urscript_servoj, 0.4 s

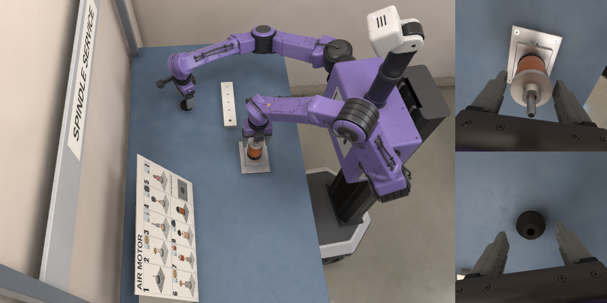R joints 75 43 112 65 -66 -117 -142, 622 -338 51, 0 0 -100, 35 -94 0, 72. L joints 154 -16 41 101 8 -59 149, 397 -52 123, 0 0 -100, -100 8 0, 70. Torso joints 722. Base. Camera 622 618 1354, -8 -46 -88, -98 18 0
servoj([1.3043, 0.7421, 1.9498, 1.1318, -1.1533, -2.0380, -2.4797]) # right
rq_move(61) # right
servoj([2.6867, -0.2721, 0.7128, 1.7567, 0.1384, -1.0268, 2.6054]) # left
rq_move(65) # left
set_torso([0.722])
set_base([0.000, 0.000, 0.0000])

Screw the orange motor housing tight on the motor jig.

servoj([1.3039, 0.7417, 1.9501, 1.1306, -1.1540, -2.0372, -2.4810]) # right
servoj([2.6927, -0.2819, 0.7068, 1.7560, 0.1522, -1.0252, 2.6358]) # left
rq_move(173) # left
